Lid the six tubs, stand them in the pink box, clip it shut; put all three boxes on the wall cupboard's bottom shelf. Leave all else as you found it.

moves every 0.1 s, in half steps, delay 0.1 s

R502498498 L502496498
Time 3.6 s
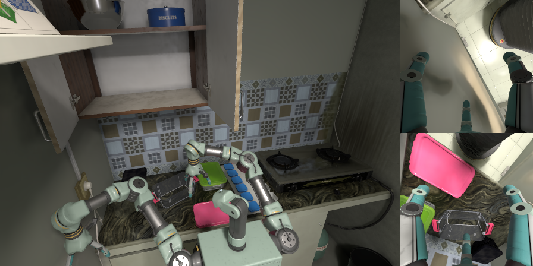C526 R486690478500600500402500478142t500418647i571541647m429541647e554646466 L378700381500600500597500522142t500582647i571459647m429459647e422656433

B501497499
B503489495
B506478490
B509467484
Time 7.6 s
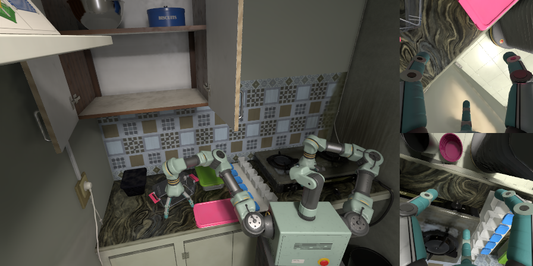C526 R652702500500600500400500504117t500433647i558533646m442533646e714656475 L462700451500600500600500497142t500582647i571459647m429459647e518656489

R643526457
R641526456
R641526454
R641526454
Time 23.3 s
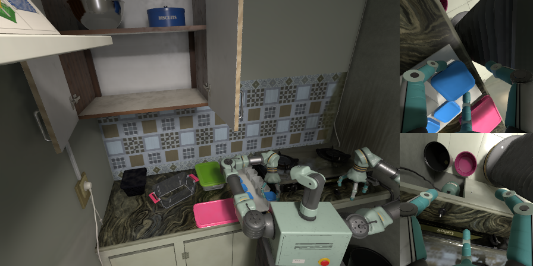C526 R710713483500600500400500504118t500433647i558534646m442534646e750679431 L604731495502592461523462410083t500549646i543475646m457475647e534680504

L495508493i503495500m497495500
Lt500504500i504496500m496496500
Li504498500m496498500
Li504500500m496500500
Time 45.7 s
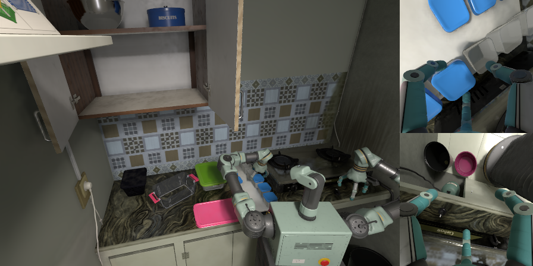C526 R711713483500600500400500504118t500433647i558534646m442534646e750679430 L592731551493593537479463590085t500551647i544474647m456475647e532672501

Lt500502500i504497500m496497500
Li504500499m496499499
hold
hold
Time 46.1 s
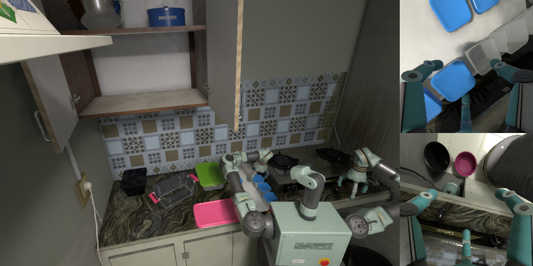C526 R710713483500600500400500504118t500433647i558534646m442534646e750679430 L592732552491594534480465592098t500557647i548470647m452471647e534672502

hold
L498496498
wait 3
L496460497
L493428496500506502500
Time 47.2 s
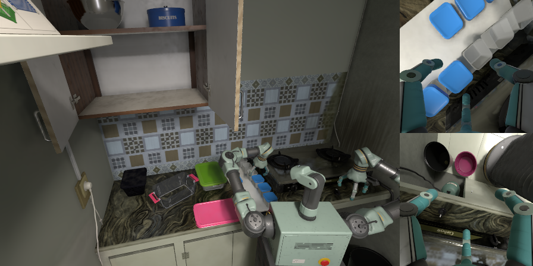C526 R711713483500600500400500504118t500433647i558534646m442534646e750679430 L591722550491594534501466594099t500557647i549471647m451471647e533665499

L459498470489628547500
L457502469488632549500
L459502468490634549500
L459508470491630547500
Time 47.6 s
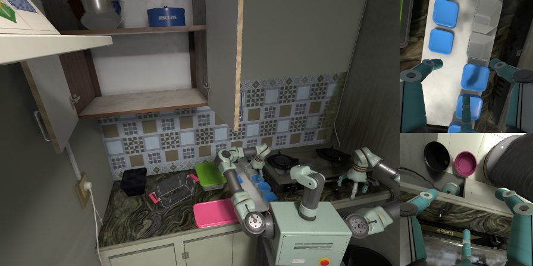C526 R710713483500600500400500504118t500433647i558534646m442534646e750679430 L585722546491593535566479572099t500557647i549471647m450471647e527660495

L467532473491606537500
L475558481493576527500
L484568489495544515500
L491564494498522508500
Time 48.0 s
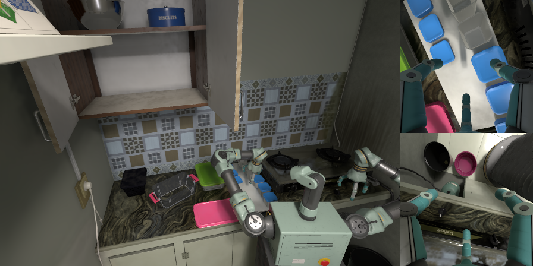C526 R710713482500600500400500504118t500433647i558534646m442534646e750679430 L580727542492593535596498528099t500557647i550471646m450471647e522659493

L494552497
L499542496
L497538495
L497532495
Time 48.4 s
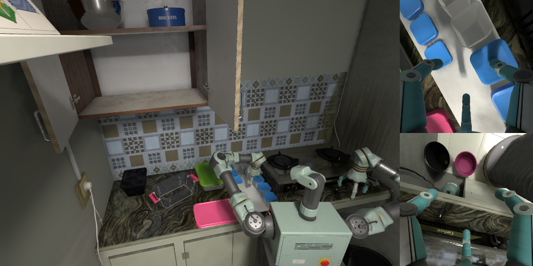C526 R710713482500600500400500504118t500433647i558534646m442534646e750679430 L580733543495593537598497521098t500557646i550471646m450471647e520663494

L497520495t500501501
L497504495
L499488496
L499476496
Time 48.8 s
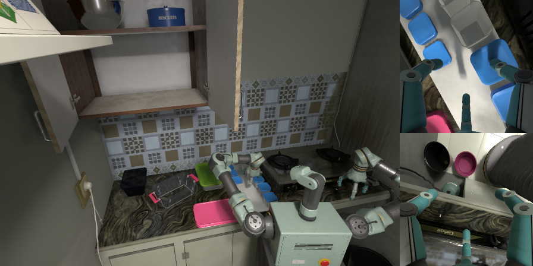C526 R710713483500600500400500504118t500433647i558534646m442534646e750679431 L580733542496593537598496522099t500558646i550471646m450471647e518664494

L499474496t500500501
hold
hold
hold
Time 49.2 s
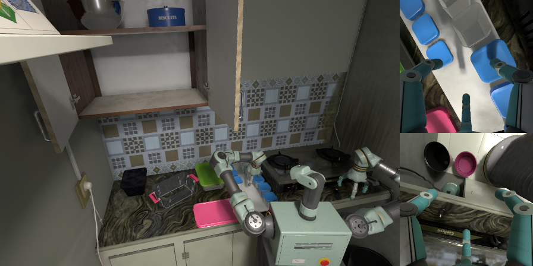C526 R711713483500600500400500504118t500433647i558534646m442534646e750679430 L580730542493593535598499521099t500558647i550471646m450471647e521661493

Lt500500499
hold
L498492500500498500500
L491470506503484494500
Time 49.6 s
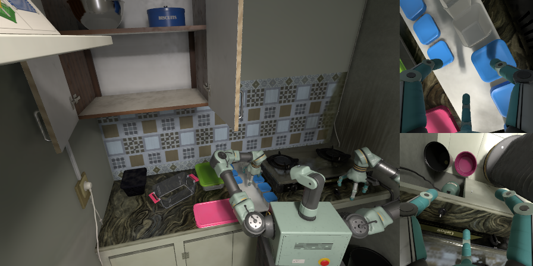C526 R710713483500600500400500504118t500433647i558534646m442534646e750679430 L580730542492593535598500521099t500558646i550471646m450471647e521661493

L480446519505464485500
L462448535510432471500
L447464553514404458500
L435482563518384451500
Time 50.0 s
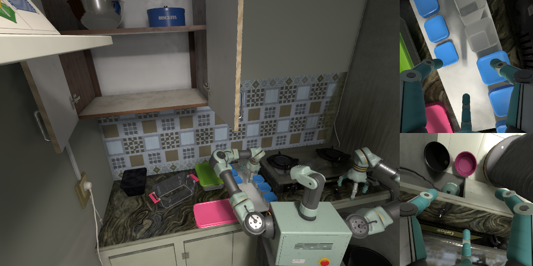C526 R711713483500600500400500504118t500433647i558534646m442534646e750679430 L577724545493593536591491541099t500558646i550471646m450471647e520659492

L429494570519374447500
L427496571521370445500
L429498570521370447500
L437506559517386452500
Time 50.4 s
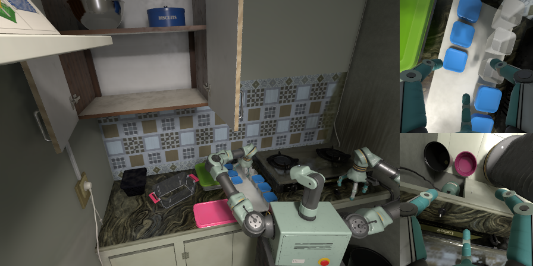C526 R710713483500600500400500504118t500433647i558534646m442534646e750679430 L567722556493591541543466584099t500558646i550471646m450471647e513665491

L450514549514404460500
L462518535512430470500
L473516523508452479500
L483508513506472489500
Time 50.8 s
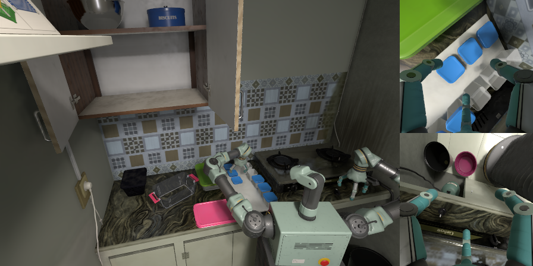C526 R710713483500600500400500504118t500433647i558534646m442534646e750679430 L559724564491590544490456589099t500558646i550471646m450471647e511671492

hold
hold
hold
hold
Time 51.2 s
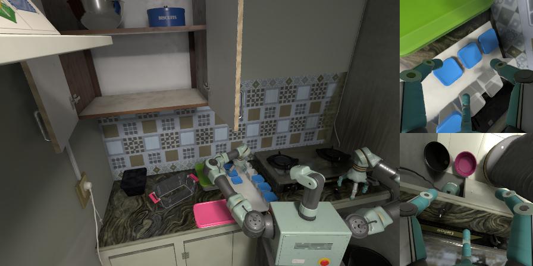C526 R710713483500600500400500504118t500433647i558534646m442534646e750679430 L557725565490589544481454587099t500558646i550471646m450471647e510672493

L498532498
L499566496
L499596496
L497602495t500496500i496502500m503502500e497556514
L499586496t500495500i496503500m504503500e502546513
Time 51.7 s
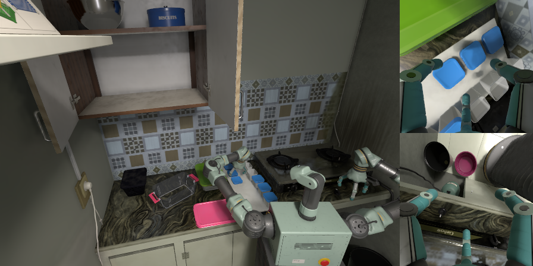C526 R710713483500600500400500504118t500433647i558534646m442534646e750679430 L558733565490589544481454587099t500558646i550471646m450471647e509676494

L499562496i496503500m504503500
L498536498500498498500t500497500i496503500m504503500
L498518498i496502500m504502500
Lt500497500
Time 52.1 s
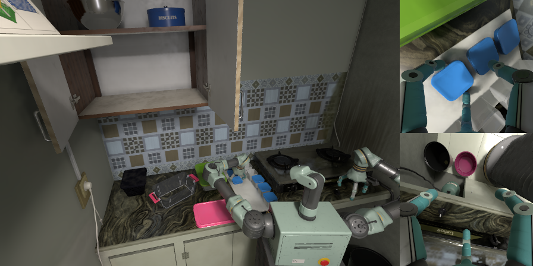C526 R710713483500600500400500504118t500433647i558534646m442534646e750679430 L558744565490589544480455587089t500553646i545474646m455474647e509682495

L498498498500500500500t500496500i494503500m505503500
L498486498t500484498i479511496m521512496
L498466500t500472494i464519488m536520488
L498424500t500503500i500497500m501497500
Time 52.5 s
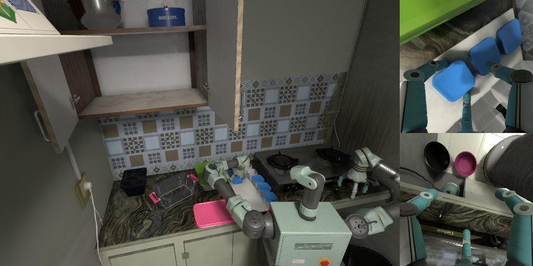C526 R710713483500600500400500504118t500433647i558534646m442534646e750679430 L558745565490589544480455587079t500546646i542478646m457478646e509683495

L504390499t500513502i502494501
L524384503i501489501m500488501
L551400508500498500500t500506501i499493500m501493500
L586436517i498495500
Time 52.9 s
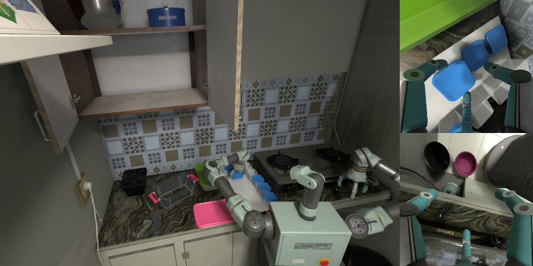C526 R710713483500600500400500504118t500433647i558534646m442534646e750679430 L558732565490589544480454587082t500547646i544477647m457475647e510676494

L615466525500496500500
L625488527i498500500m502500500
L619496525500496500500i497501500m502501500
L594500518i497502500m502502500
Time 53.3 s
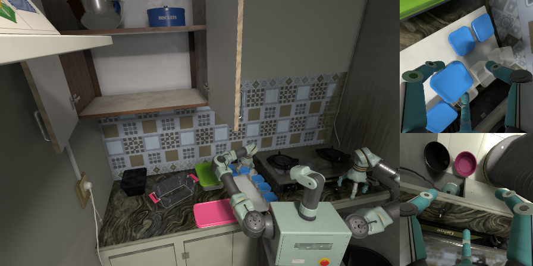C526 R710713483500600500400500504118t500433647i558534646m442534646e750679430 L573725569489589544479455587086t500549647i544472647m456472646e524671499

L569498513m503503500
L540498506i497503500
Li497503500m503503500
Lm503502500
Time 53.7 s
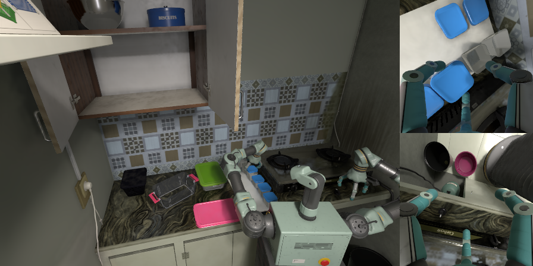C526 R711713483500600500400500504118t500433647i558534646m442534646e750679430 L586725572488589544478455586085t500549647i544474647m456474647e538671502

Li496502500m504502500
Li496502500
Lm504502500
L498498498502500498500
